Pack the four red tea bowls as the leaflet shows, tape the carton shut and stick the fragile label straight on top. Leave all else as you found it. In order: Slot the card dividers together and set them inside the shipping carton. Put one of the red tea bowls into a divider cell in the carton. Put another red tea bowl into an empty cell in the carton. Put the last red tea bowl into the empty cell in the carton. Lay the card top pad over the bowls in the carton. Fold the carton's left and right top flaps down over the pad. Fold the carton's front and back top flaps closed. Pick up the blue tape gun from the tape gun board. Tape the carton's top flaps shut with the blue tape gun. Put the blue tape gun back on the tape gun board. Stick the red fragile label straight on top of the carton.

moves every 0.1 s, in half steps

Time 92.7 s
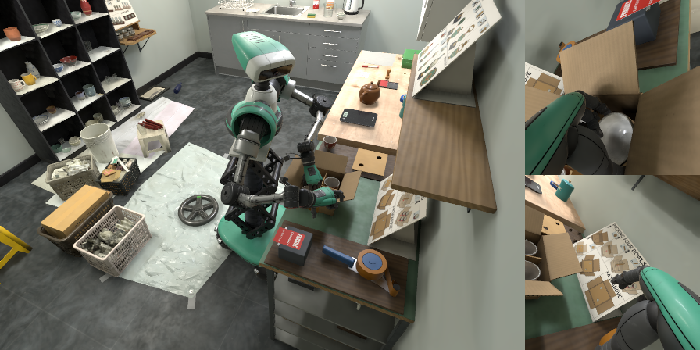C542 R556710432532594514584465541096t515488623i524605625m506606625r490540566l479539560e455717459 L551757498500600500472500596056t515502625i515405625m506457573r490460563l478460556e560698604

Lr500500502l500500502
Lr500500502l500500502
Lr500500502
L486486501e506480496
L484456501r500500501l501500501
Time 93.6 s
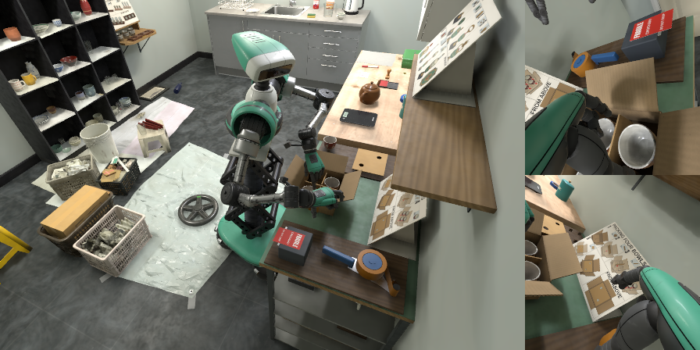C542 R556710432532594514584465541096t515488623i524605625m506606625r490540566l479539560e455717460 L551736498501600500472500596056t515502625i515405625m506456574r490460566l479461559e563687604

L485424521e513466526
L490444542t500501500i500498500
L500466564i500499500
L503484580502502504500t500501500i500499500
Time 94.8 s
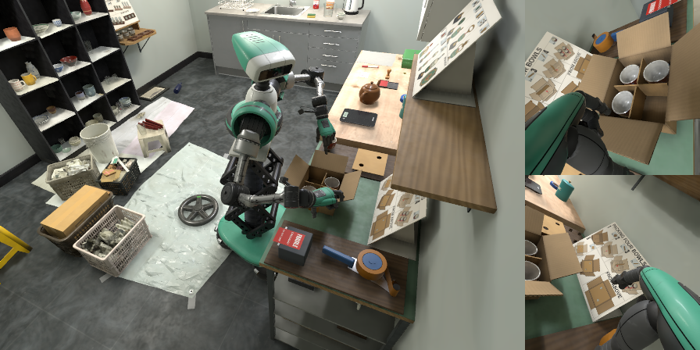C542 R556710432532594514584465541096t515488623i524605625m506606625r490540566l479539560e455717459 L572724549501600499472501596063t515506624i515400625m506456574r490460566l479461559e558679658

L481498587502512500500t500501500i500499500
L479498585t500501500
L479498583500514498500t500501500i500499500e467496535
L479496581500516498500t500501500e473496525
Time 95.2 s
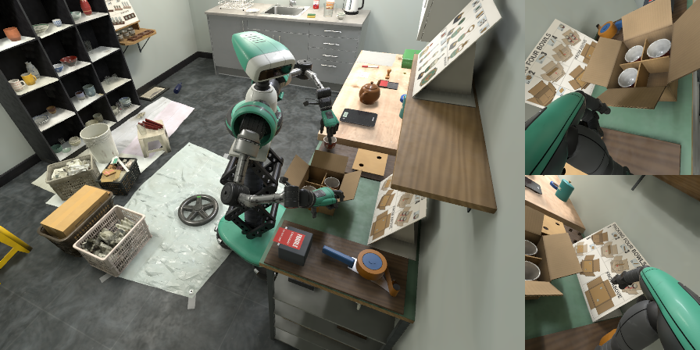C542 R556710432532594514584465541096t515488623i524605625m506606625r490540566l479539560e455717459 L580725569501600499472501596065t515507624i515399625m506456574r490460566l479461559e543677677

L479496579500516500500t500501500i500499500e481500515
L481496577t500501500i500499500e492504506
L481498573
L483500573500514498500t500501500i500498500
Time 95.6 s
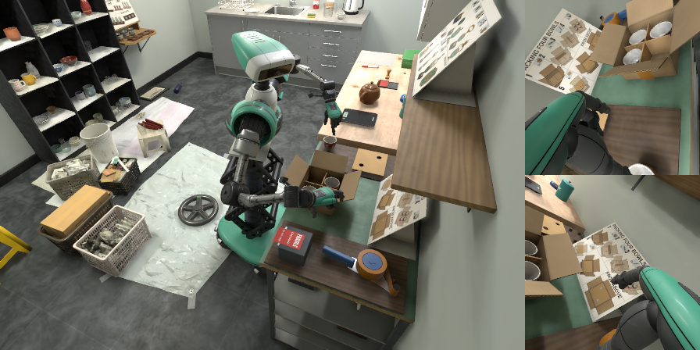C542 R556710432532594514584465541096t515488623i524605625m506606625r490540566l479539560e455717460 L588725590500600500472500596066t515508624i515398625m506456574r490460566l479461559e527673688

L484508567
L478524555500512500500
L471550531
L464572505
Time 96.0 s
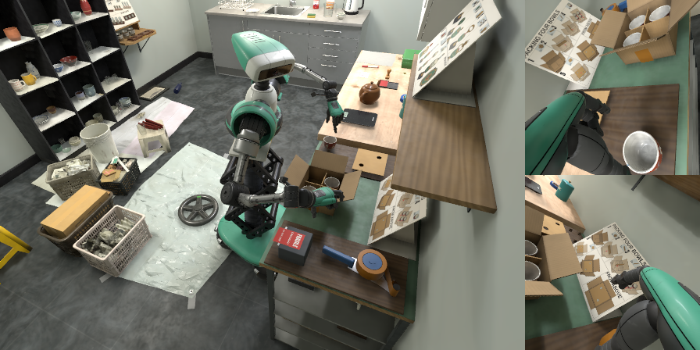C542 R556710432532594514584465541096t515488623i524605625m506606625r490540566l479539560e455717460 L593733602500600500472500596067t515509624i515398625m506456574r490460566l479461559e519672691

L458558490
L457524484
L457498482498510498500
hold
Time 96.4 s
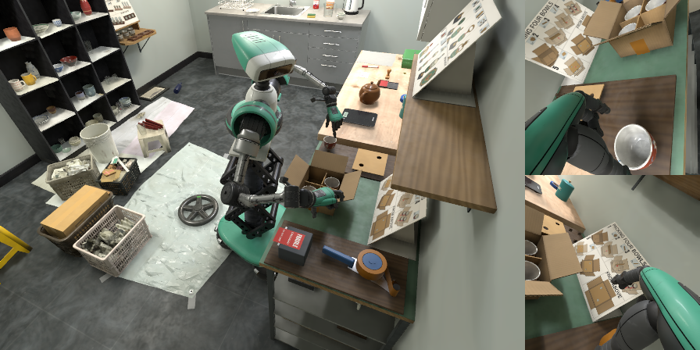C542 R556710432532594514584465541096t515488623i524605625m506606625r490540566l479539560e455717460 L593740602500600500472500596067t515509624i515398625m506456574r490460566l479461559e520674691

hold
L459522481
L461548479496512500500t500499500i500501500
L459552477
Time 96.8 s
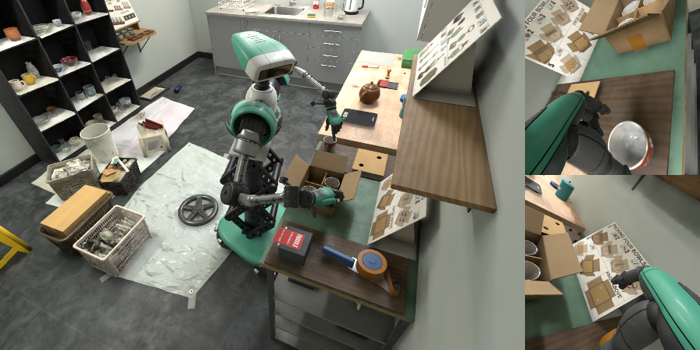C542 R556710432532594514584465541096t515488623i524605625m506606625r490540566l479539560e455717460 L593747602500600500473500596065t515509624i515401626m506456574r490460566l479461559e521675690

L461540475t500497500i500501500
L461532473t500496501i500499500
L459526473496510500500t500492503i500503501m500500498r500500498l500500499
L457512472t500500501i500495499m500500501r499500500l500501500
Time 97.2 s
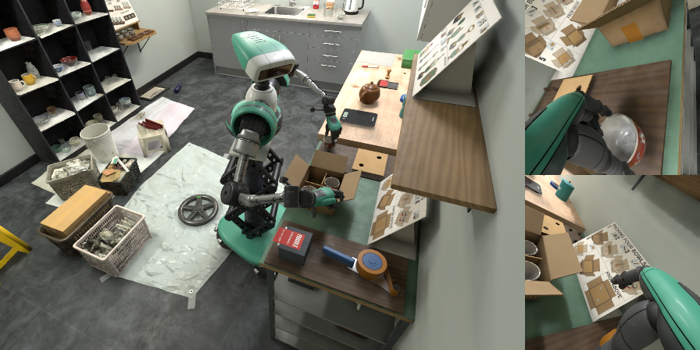C542 R556710432532594514584465541096t515488623i524605625m506606625r490540566l479539560e455717460 L593755602500600500473500596057t515502626i515404627m506456573r490460565l479461559e523678689

L459498473t500498500i500501500m500501500r500500499
Lt500493501i500507501m500500497r500500497l500500498
Lt500499499i500501499m500500501r500500501l500500501
Lt500497499i500503499m500500502l500500501
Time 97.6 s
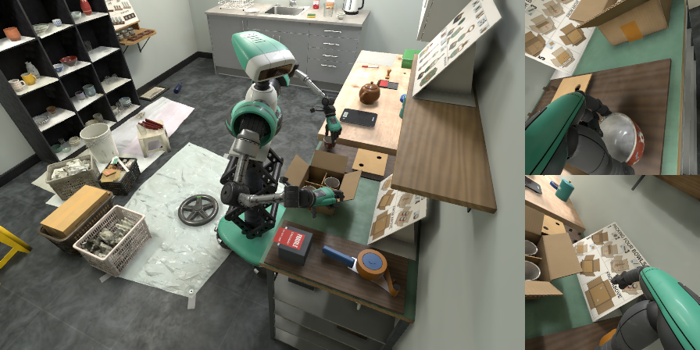C542 R556710432532594514584465541096t515488623i524605625m506606625r490540566l479539560e455717460 L593756602500600500472500596053t515499625i515407626m506457573r490460565l479461559e524678689

Lt500495499i500506499m500500502
Lt500492499i500509499
Lt500499500i500502500
Lt500494500i500505500m500500497r500499498l501499498
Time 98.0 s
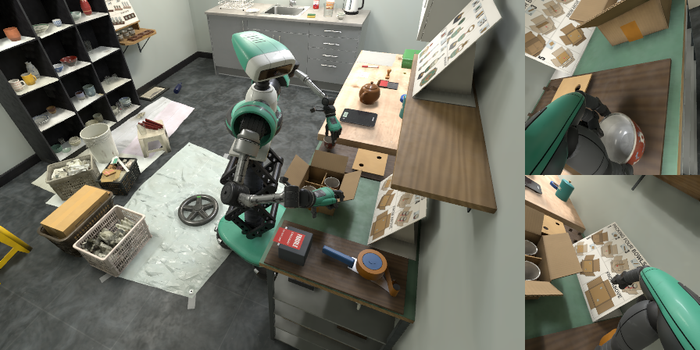C542 R556710432532594514584465541096t515488623i524605625m506606625r490540566l479539560e455717460 L593756602500600500472500596047t515496625i515411625m506457574r490460566l478461559e524678689

Lt501488501i501511501r500500497
Li501512500m500500497r500500497l501500497
Lt500486499i501515499m500500497r500500497l501500498
Lm500500497r500500497l500500498
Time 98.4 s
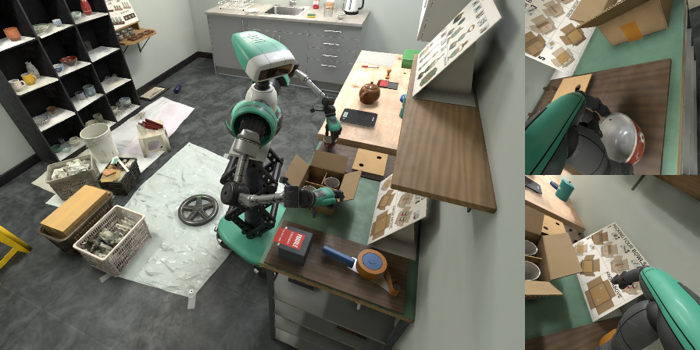C542 R556710432532594514584465541096t515488623i524605625m506606625r490540566l479539560e455717460 L593756602500600500472500596045t515495625i515413626m506456570r490460562l479460556e523678689

Lm500500497r500500497l500500498
Lt501485500i501513500m500500497r500500497l500500498
hold
L459488473m500500497r500499497l500499498
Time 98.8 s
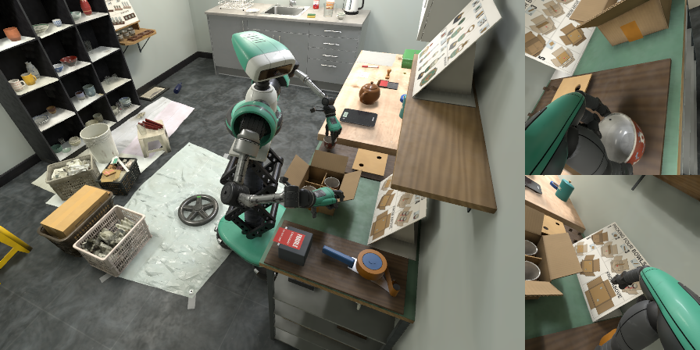C542 R556710432532594514584465541096t515488623i524605625m506606625r490540566l479539560e455717460 L593756602500600500472500596044t515494625i515413626m506456566r490460559l479460554e523678689

L459472475
L457446476
L457420478m500499498r500499499l500499498e559508470
L455404480500512500500
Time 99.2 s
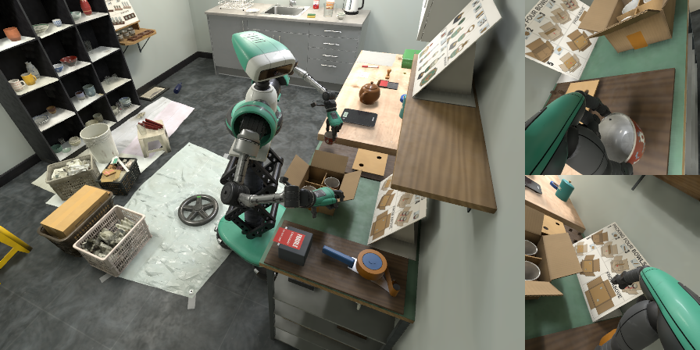C542 R556710432532594514584465541096t515488623i524605625m506606625r490540566l479539560e455717460 L594745603500600499472501596045t515494625i516413626m506456563r490459557l478459551e522675690

L453396484
L449396484500510500500r500499499
L447402480
L443414472500512498500
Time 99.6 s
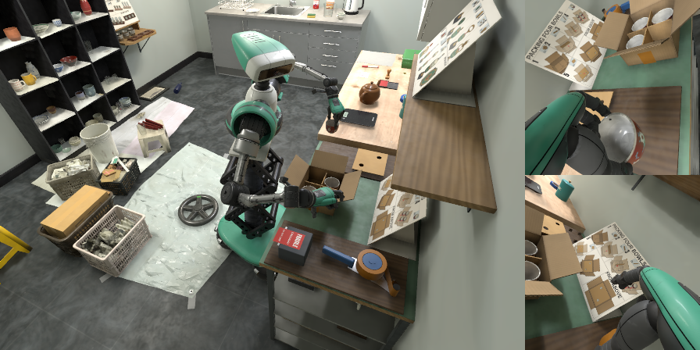C542 R556710432532594514584465541096t515488623i524605625m506606625r490540566l479539560e455717460 L593724601500600500472500596045t515494625i516413626m506455563r490458556l478459551e519672691

L436434456
L428452437500514498500
L419470415500516500500
L414486401e627522431
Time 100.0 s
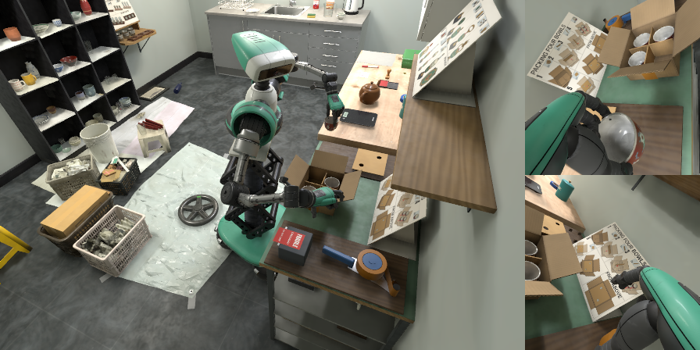C542 R556710432532594514584465541096t515488623i524605625m506606625r490540566l479539560e455717460 L588716590500600500472500596045t515494625i516413626m506455563r490458556l478459551e524672689

L410496395e627520425
L406496393
L406498395
L408498397500514498500
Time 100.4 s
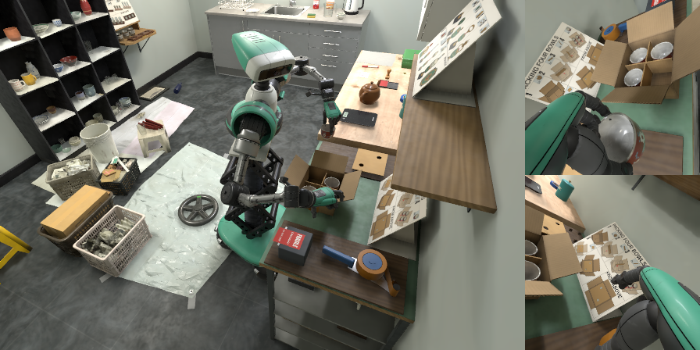C542 R556710432532594514584465541096t515488623i524605625m506606625r490540566l479539560e455717460 L580715570500600500473500596045t515494625i516413626m506455563r490458556l478459551e539673680

L410500399
L412498401500512500500
L413498403500508500500
L415498403500508500500e574512385
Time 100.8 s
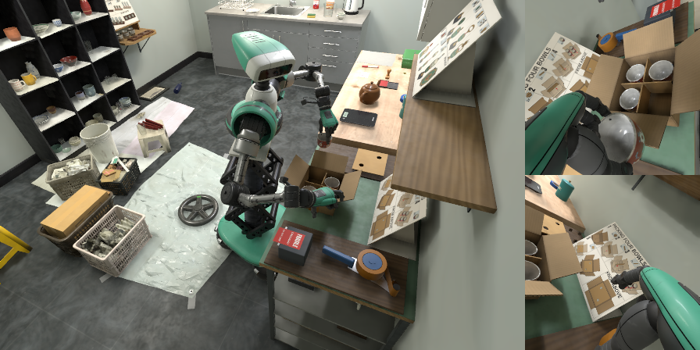C542 R556710432532594514584465541096t515488623i524605625m506606625r490540566l479539560e455717459 L573715550500600500472500596045t515494625i516413626m506455563r490458556l478459551e555674663

L417498405500506502500e562510384
L421498405e550512384
L425502407500504502500t502486500r499499500e538514389
L431508411e528518397
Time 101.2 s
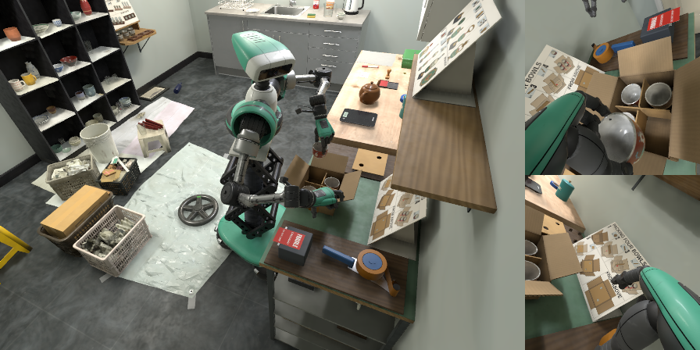C542 R556710432532594514584465541096t515488623i524605625m506606625r490540566l479539560e455717460 L565716530500600501473499596045t515494625i516413626m506455563r490457556l478459551e565673641

L438524430500502504500
L448546450
L459568473
L466588491
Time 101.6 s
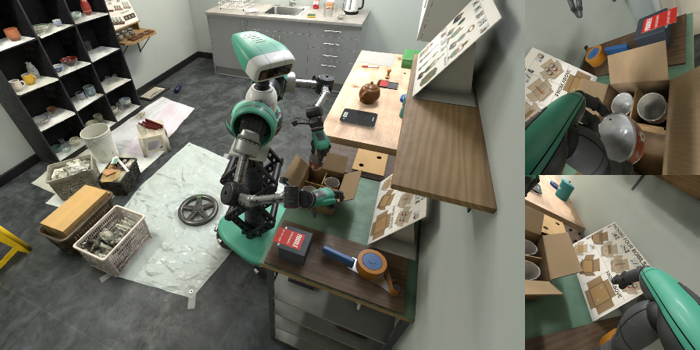C542 R556710432532594514584465541096t515488623i524605625m506606625r490540566l479539560e455717460 L561727521500600501473499596045t516494625i516413626m506455563r489457556l478459551e567678628

L472570501
L472532501
L470506501
hold
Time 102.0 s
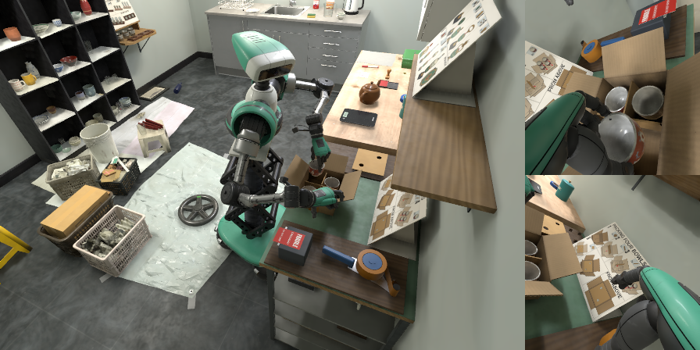C542 R556710432532594514584465541096t515488623i524605625m506606625r490540566l479539560e455717460 L561734521500600500472500596045t516494625i516413626m506455563r489457556l478459551e566683629

L468500501
hold
L468512501
L468530501t500487499
L468544501
